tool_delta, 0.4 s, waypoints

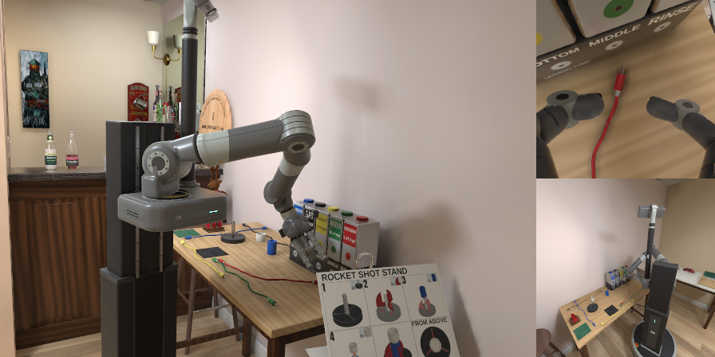R 191 513 1491, 52 86 -4, 8 -9 -99, 40, tips 0 -33 158, 30 123 159, 0 31 160, -30 125 157. Base. Camera 622, 1 15 99, 100 -5 0

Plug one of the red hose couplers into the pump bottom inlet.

R485491539490486519501t500500500i500503497m500500500r500500500 B500500500
